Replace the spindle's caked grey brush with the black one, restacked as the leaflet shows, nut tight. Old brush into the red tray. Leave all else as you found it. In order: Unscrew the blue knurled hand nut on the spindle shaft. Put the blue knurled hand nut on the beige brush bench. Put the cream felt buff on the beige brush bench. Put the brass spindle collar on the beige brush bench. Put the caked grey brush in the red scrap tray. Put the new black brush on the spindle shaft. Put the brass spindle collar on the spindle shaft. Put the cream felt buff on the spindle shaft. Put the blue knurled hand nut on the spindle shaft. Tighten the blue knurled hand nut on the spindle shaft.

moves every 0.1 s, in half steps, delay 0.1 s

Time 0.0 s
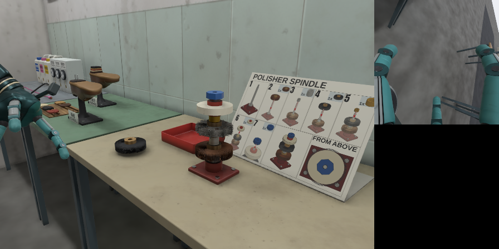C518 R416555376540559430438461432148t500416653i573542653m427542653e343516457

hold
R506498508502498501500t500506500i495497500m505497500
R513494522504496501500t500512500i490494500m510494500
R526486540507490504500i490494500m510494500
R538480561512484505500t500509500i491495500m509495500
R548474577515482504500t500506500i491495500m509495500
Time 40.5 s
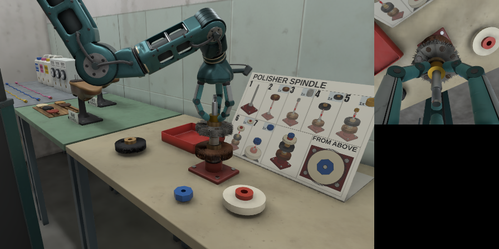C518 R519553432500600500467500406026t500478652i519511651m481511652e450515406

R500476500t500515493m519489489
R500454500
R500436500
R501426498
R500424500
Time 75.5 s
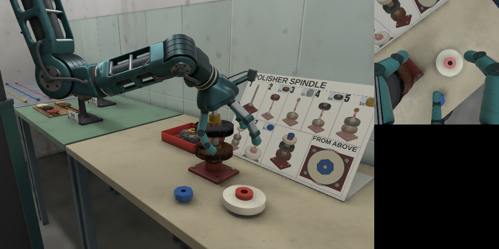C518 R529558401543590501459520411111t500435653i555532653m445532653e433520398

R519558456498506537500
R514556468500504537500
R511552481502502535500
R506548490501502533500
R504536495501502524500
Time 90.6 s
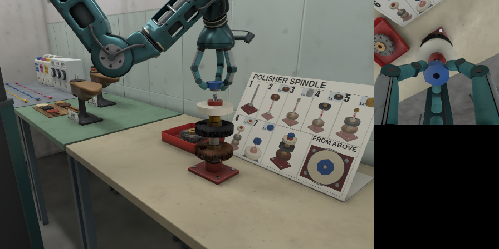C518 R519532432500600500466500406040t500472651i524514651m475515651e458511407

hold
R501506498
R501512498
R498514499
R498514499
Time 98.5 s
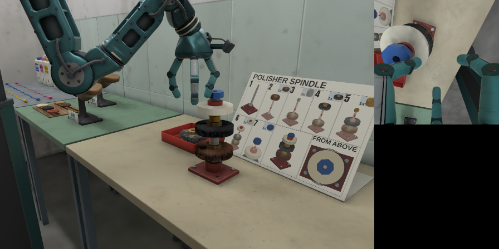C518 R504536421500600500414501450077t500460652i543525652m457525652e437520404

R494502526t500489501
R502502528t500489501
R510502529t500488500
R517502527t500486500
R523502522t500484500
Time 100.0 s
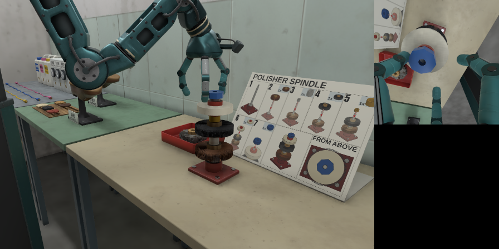C518 R511537429500600501414500449091t500439652i543525652m457525652e444517407

Rt500512500
Rt500513500
R497500495t500514500
R495500496t500515499
Rt500516499
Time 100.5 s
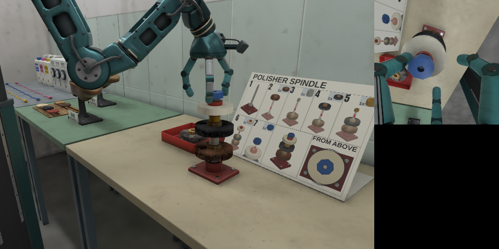C518 R513537427500600501414501449088t500443653i543525652m457525652e444517407

Rt500516499
R495500488t500517499
R494500479
R491500477t500517498
R487500476t500517498
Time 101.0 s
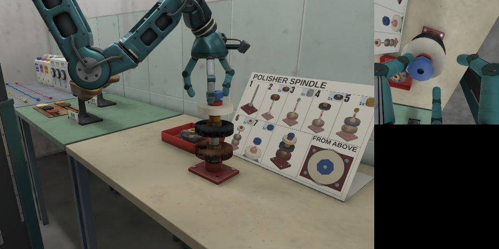C518 R514537425501600501414501449086t500446653i543525652m457525652e445517406

R483500480t500518498
R479500485t500517498
R474500491
R470500496t500509498
R472500500t500502499
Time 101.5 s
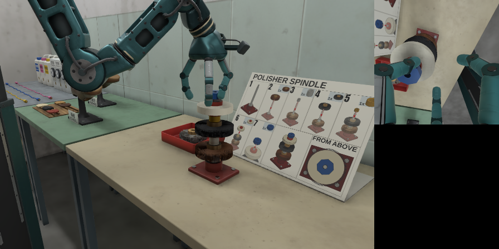C518 R512537419500600500413500451076t500460652i543525652m457525652e443518404

R476500504t500497500
R479502506t500493501
R481502507t500491501
R481502513t500489501
R483500517t500489501
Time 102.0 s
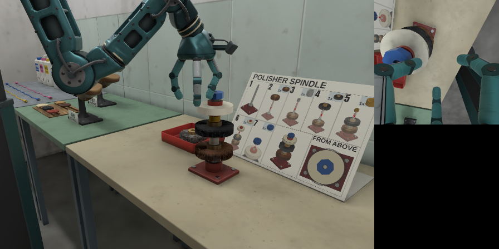C518 R505537420500600500414501450076t500460651i543525652m457525652e438519404

R486500522t500489501
R492502525t500488501
R501502527t500488501
R507502526t500487501
R514502527t500486502
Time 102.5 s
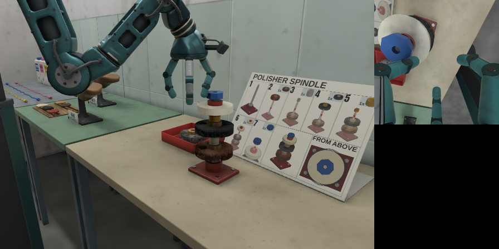C518 R501537424500600500414500450079t500456651i543525652m457525652e435520405

R518502525t500485502
R521502528500488500500t500483501
R522504529500472500500t500483501
R529506522500464500500
R532504511500462500500t500505500
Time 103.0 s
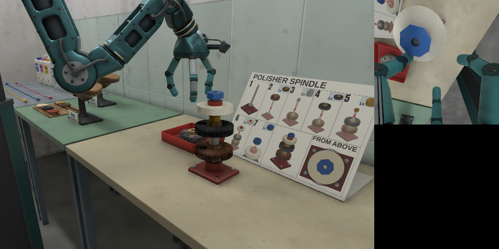C518 R503537431500600500420500440089t500441653i543525652m457525652e438519407

R537502505500460500500t500510499
R543502502500460500500t500510499
R548502499500462500500
R552502491500462500500
R538502492501464498500
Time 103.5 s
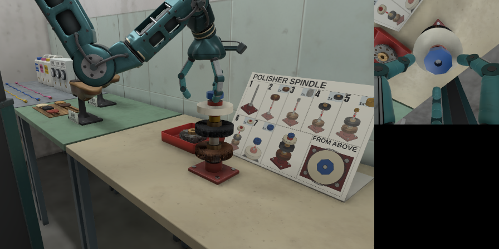C518 R514538433500600500446500416084t500449652i543525652m457525652e450515407

R515500497501470498500
R500500500500480500500
hold
hold
R500500500
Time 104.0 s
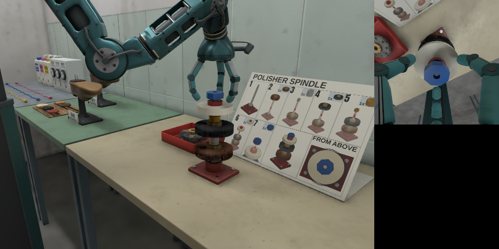C518 R519539432500600500467500406084t500449652i543525652m457525652e456512407

R501500498t500502500i499499500m501499500
Rt500507500i494496500m506496500
Rt500512500i490494500m510494500
Rt500512500i490494500m510494500
Rt500512500i490494500m510494500
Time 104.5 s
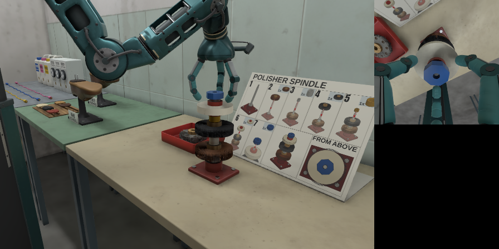C518 R519539432500600500467500406073t500455652i539522652m461522652e455512407

Rt500512500i490494500m510494500
Rt500511500i490494500m510494500
Rt500511500i490494500m510494500
Rt500500501m501500500
Rt500509496i488493495m512493495
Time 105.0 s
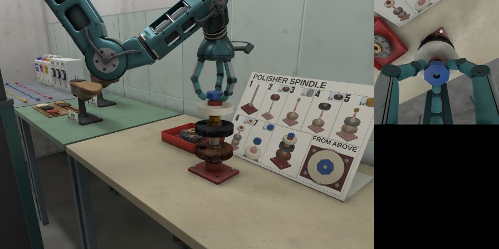C518 R519538432500600500467500406044t500470653i526515653m473515653e455512407

Rt500522490i474485485m527485485
Rt500530485i466481477m535480478
Rt500530484i465480476m536479476
R500500500500516500500t500531484i464479475m537479475
R500498500500534500500
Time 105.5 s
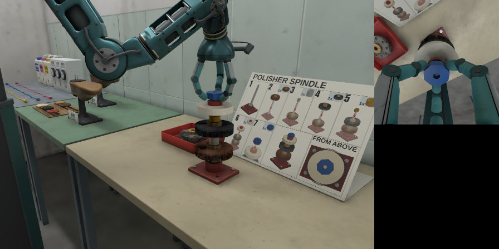C518 R519539432500600500466500406041t500472652i524514652m474515652e455512407

R500498500500544500500t500530484
R500498500500546500500
R500498500501548498500
R500498500501548498500
R499498502500548500500
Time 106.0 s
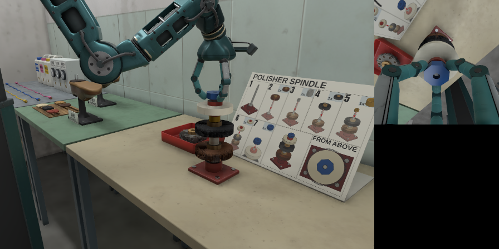C518 R519539432500600500434500425040t500472652i524514652m475515652e451514408

R499498502498546499500
R500498500500532500500
R500498500500512500500
hold
hold
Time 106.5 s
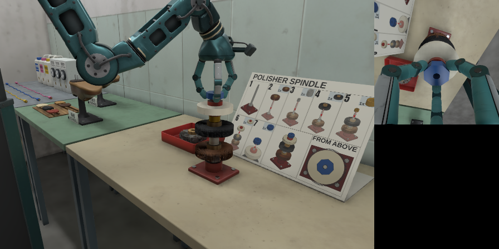C518 R519539431500600500414500449040t500472652i524514652m475515652e449515409

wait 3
R499496502
hold
hold
Rt500519492i476487487m524486488
Rt500503499i496497499m504497499
Rt500499500i501500500m499500500
Rt500499500m499501500
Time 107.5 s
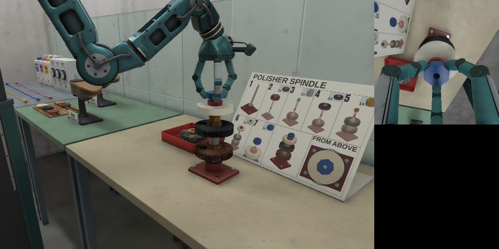C518 R519539432500600500414500449041t500471652i525514652m474515652e449515409

Rt500499500i501500500m499501500
Rt500498500i501501500m498501500
Rt500495500i504502500m496502500
Rt500495500i505503499
Ri503502499m498501500
hold
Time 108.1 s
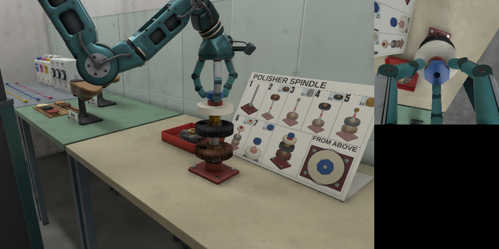C518 R519538432500600500414500449052t500466652i530517653m470517652e449515409

R501500498500486500500
R501500498500450500500
R500500497500420500500
R500502500500408500500
R502500501500420500500
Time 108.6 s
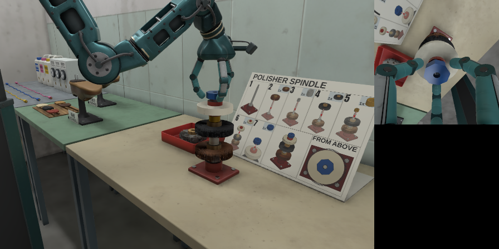C518 R519538432500600500435500424055t500464652i531518652m469518652e451514408

R500500500500456500500
hold
hold
hold
hold
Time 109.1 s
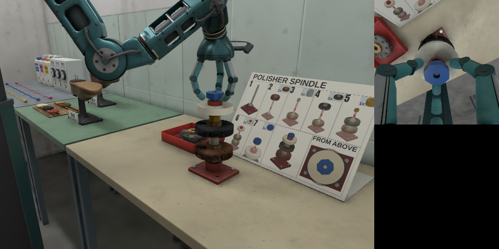C518 R519538432500600500467500406055t500464652i531518652m469518652e455512407

hold
R501502498
hold
R500500500
hold
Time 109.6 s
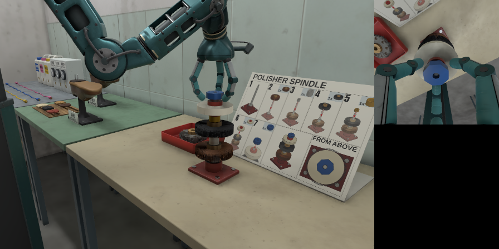C518 R519539431500600500466500406055t500464652i531518652m469518652e455513407

hold
Rt500504500i497498500m504498500
Rt500510500i492495500m508495500
Rt500512500i491495500m510494500
Rt500512500i491495500m510494500
Rt500504498i497498499m505497498
Rt500516493i481489491m521488490
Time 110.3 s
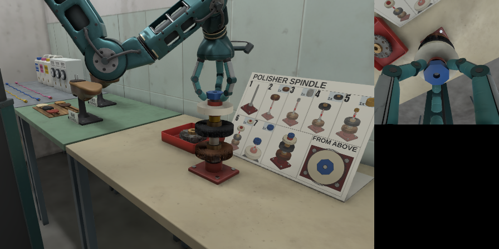C518 R519538432500600500466500406044t500470653i526515653m473515653e455512407

Rt500527486i468481480m534481478
Rt500533482i463479474m539478472
R500500500500508500500m538478473
R500500500500526500500
R501498498500540500500
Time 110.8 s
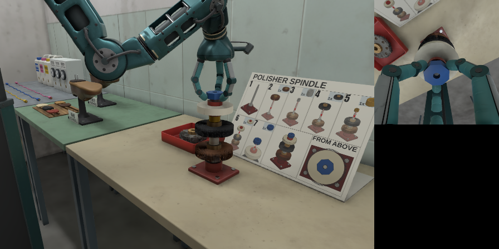C518 R519539432500600500465500406040t500472652i525514652m475514652e455513407

R501498498500548500500
R500498500500548500500
R500498500501548498500
R500498500501550498500
R500498500500550500500
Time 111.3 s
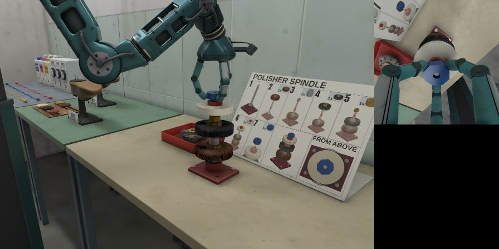C518 R519539432500600500435500424040t500472652i525514652m475514652e451515408

R500498500500542500500
R500498500498524499500
R498498499498510499500t500530484
hold
hold
